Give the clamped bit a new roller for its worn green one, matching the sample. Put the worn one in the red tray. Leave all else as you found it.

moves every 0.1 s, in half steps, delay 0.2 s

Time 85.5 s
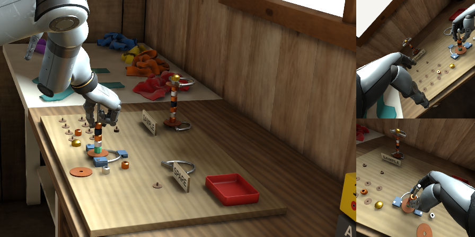C519 R458626614483594529595508531006t517530624i525561625m506544574r487540566e450537512 L415597664499600500403499478096t517513622i529394623m506393625r482393621e341623663

R500484500m500500497r500500497
R500466500t503510497m500500497
R500442500m500500497r500500497e482460486
R499424498t503509498i499491497m500500497e473450484
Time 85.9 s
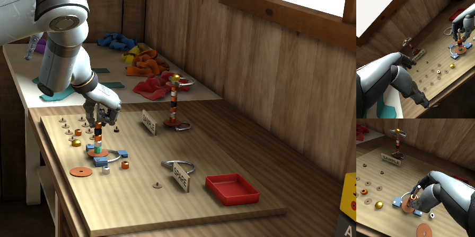C519 R458625614483594529595508531005t515530623i525560625m506544570r487540562e450536512 L415597664499600500403499478096t517513622i529394623m506393625r482393621e341623663

R500412500t502507498i499492497m500500497r500501497e468448480
R504420495t502504499i500495498e472456478
R526464474m500501499r500501499e488484465
R549514450m500501501r500501501e502512454
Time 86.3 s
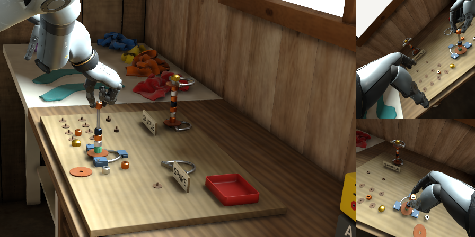C519 R458610614483594530595508531005t516530623i525560625m506544566r487541559e445527508 L415597664499600500403499478096t517513622i529394623m506393625r482393621e341623663

R562546437t501506499m500500501e509530450
R562556437t501505499e512536452
R556566443m500500501r500500501e515542460
R550574448e515546467
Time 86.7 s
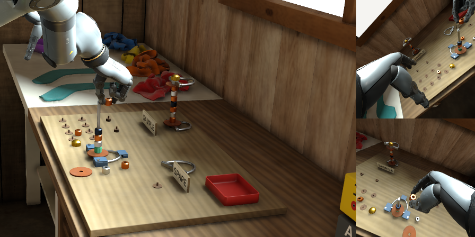C519 R466609605483594529595508531006t517529623i525560625m506544566r487542559e444527499 L415597664499600500403499478096t517513622i529394623m506393625r482393621e341623663

R542582457e518550479
R533590465502500499500e521558489
R522598475
R514596484t501507499i499494499
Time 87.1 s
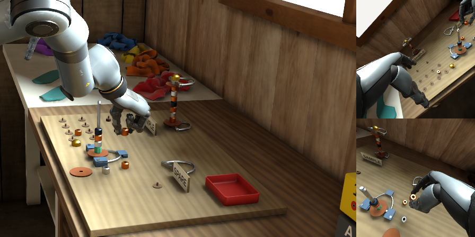C519 R478625594483594529595508531006t517529623i525560625m506544567r487542560e447537493 L415597664499600500403499478096t517513622i529394623m506393625r482393621e341623663

R506574494t501505499i499495499
R501550497t501506499i499494498
R498524501t502505499
hold
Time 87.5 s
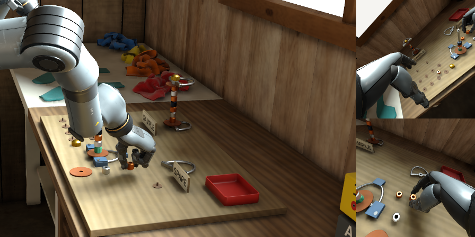C519 R481645591483594530595507532006t516530623i525560626m506544567r487542560e452551492 L415597664499600500403499478096t517513622i529394623m506393625r482393621e341623663

hold
Rt501507498i499493498m500500499
Rt501508498r500500499
Rt501509497i499491497m500500498r500500498
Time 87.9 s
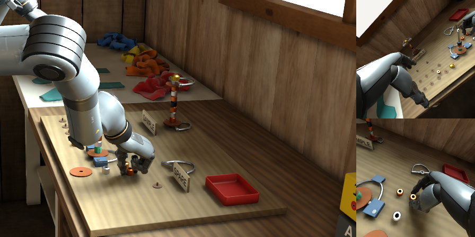C519 R481647591483594530595507532006t517530624i525560625m506544567r487542560e453554492 L414597664499600500403499478096t517513622i529394623m506393625r482393621e341623663

Rt501510498i499490497m500500498r500501498
Rt501511497i499489496m500500498r500501498
Rt501508498i499492497
R500500500t501503499i500497499m500500501r500499500
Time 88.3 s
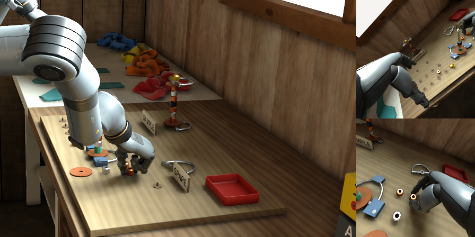C519 R481647591483594530595507532006t517530623i525560625m506544566r487542558e453554492 L415597664499600500403499478096t517513622i529394623m506393625r482393621e341623663

R502498499t501499500i500501500r500499501
Rt501498500i500502500
Rt500498500i500502500
Rt500498500i500502500
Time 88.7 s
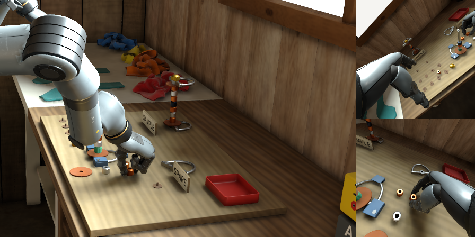C519 R481647591483594530595507531007t516529623i525560625m506544565r487542557e453553492 L415597664499600500403499478096t517513622i529394623m506393625r482393621e341623663

R498496501t500495500i501507500m500500501r500500502
R495480503t500496500m500499505r500499505e497480507
R489462509t500498500m500499507r500499505
R466450528m500500506r500499505
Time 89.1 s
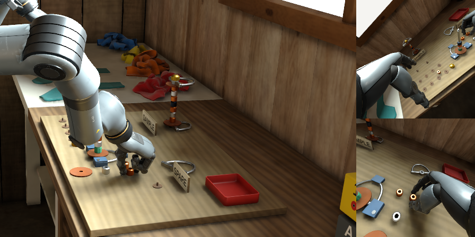C519 R481647591483594530595507531012t516526623i525564625m506544566r487542558e453553492 L415597664499600500403499478096t517513622i529394623m506393625r482393621e341623663

R445448548m500500504r500499504
R433452559e501468542
R430456561m500500502r500500502e500468549
R437466561e501478551
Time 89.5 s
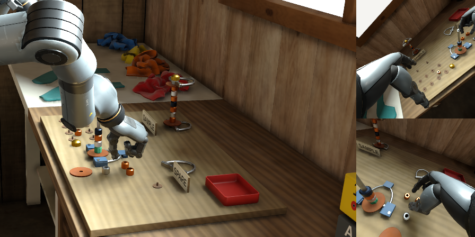C519 R476639595483594530595507531016t516524623i525569625m506544573r487541564e452547495 L415597664499600500403499478096t517513622i529394623m506393625r482393621e341623663

R448478556e502488553
R463492547e502496548
R476502537
R487504520
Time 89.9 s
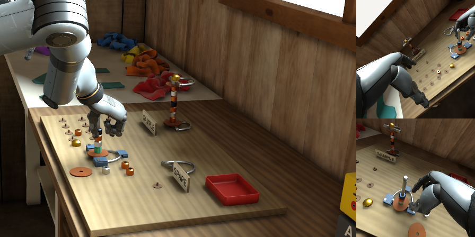C519 R461630609483594530595507531016t516524623i525569625m506544575r487540567e452542506 L415597664499600500403499478096t517513622i529394623m506393625r482393621e341623663

hold
hold
hold
hold
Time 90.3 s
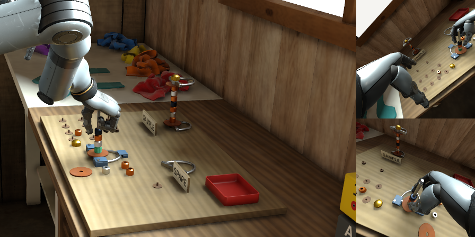C519 R458631614483594530595507531016t516524623i525569625m506544575r487540567e452542512 L415597664499600500403499478096t517513622i529394623m506393625r482393621e341623663

Rt501502500i500497500
Rt500504500i499495500
Ri499495500
Rt500504500i500494500
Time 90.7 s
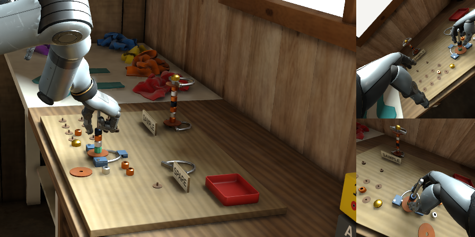C519 R458631614483594530595507531015t517525623i525568625m506544575r487540567e452542512 L415597664499600500403499478096t517513622i529394623m506393625r482393621e341623663

Rt500503500i499494500
Rt500503501i499494500
Rt500503500i500500499
Rt501502499i500495498
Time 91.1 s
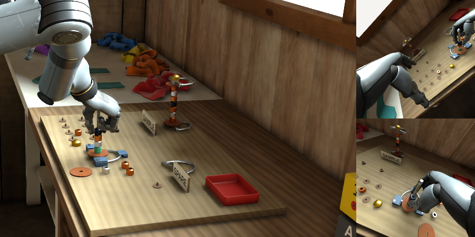C519 R458631614483594530595507531007t517529623i525562626m506544575r487540567e452542511 L415597664499600500403499478096t517513622i529394623m506393625r482393621e341623663

Rt501506498i499491497m500500498r500500498
Rt501509497i499487496m500500497r500500497
R498496501
R498478501m500500497r500500497
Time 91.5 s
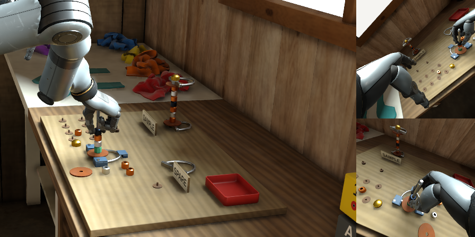C519 R458631614483594530595507531006t517530623i525560625m506544574r487540566e452542511 L415597664499600500403499478096t517513622i529394623m506393625r482393621e341623663

R500456500t502509498m500500497r500500497
R500430500m500500497
R499410498m500500497r500500497e472440482
R500398500e467434481
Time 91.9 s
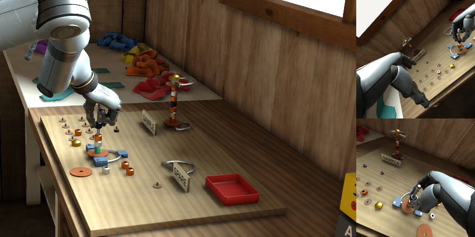C519 R458624614483594530595507531005t516530623i525560625m506544570r487540562e451540510 L415597664499600500403499478096t517513622i529394623m506393625r482393621e341623663

R502406496m500500497r500501497e469448477
R522452472e483478461
R544502446t503508498i499491497m500500497r500501498e495506447
R556532432t503505499i500494499m500501498r500501499
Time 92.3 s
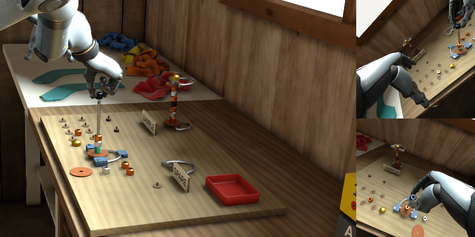C519 R458605613483594530595507532005t516530623i525559625m506544567r487541559e445528506 L414597664499600500403499478096t517513622i529394623m506393625r482393621e341623663

R560542429t503504499i500496499m500501500r500501500
R556548432t502505499i500494498m500500501r500500501
R551550435t501505499m500500502r500500502e498528452
R549556439i499495498
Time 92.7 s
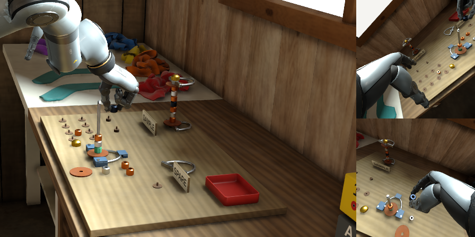C519 R470611599483594530595507532007t517529623i525560625m506545565r487542558e445531493 L415597664499600500403499478096t517513622i529394623m506393625r482393621e341623663

R545564443i500494498
R537578451i500495499
R530586462
R520590476e518552503
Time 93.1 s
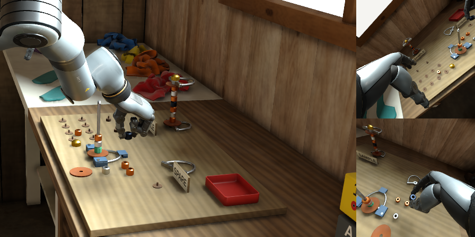C519 R481624586483594530595507532007t517529623i525560625m506545567r487542559e445539484 L415597664499600500403499478096t517513622i529394623m506393625r482393621e341623663

R510586486
R503570493m500499501
R501546497
R499522498
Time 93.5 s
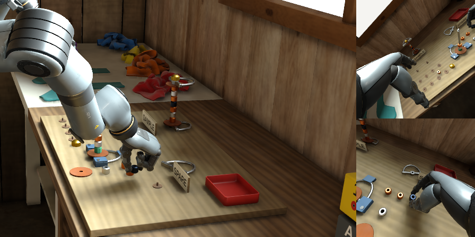C519 R485643581483594530595508531007t517529623i525560625m506545567r487542559e449550483 L415597664499600500403499478096t517513622i529394623m506393625r482393621e341623663

hold
hold
Rt501507499i500494498m500501499
Rt501508498i500493497m500501498r500500499
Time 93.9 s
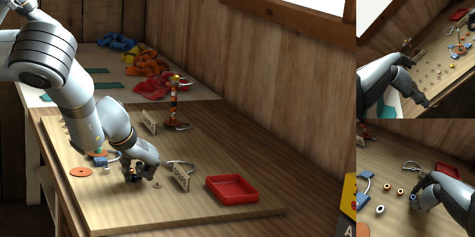C519 R485647581483594530595507532006t517529623i525560625m506544567r487542559e450555484 L415597664499600500403499478096t517513622i529394623m506393625r482393621e341623663

Rt501509498i499492497r500500498
Rt501510497i499491497m500500498
Rt501510497i499490497m500500498r500501498
Rt501508498i499492498
R500500500t501502500i500497499m500500501r500500501
